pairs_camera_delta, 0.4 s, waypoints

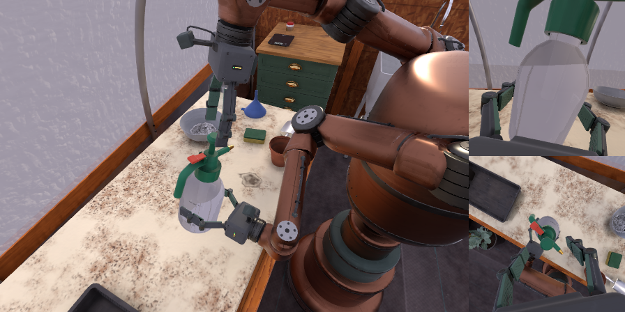R -41 -67 535, -21 75 62, -28 -66 70, 92. L -108 121 701, -86 -40 31, 48 -47 74, 117. Camera 737, -1 -69 -72

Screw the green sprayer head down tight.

R: position x=+0 y=+1 z=+1 | L: position x=+0 y=-1 z=-1 rotation rx=-0.1 ry=+0.0 rz=+0.0 grip=-9
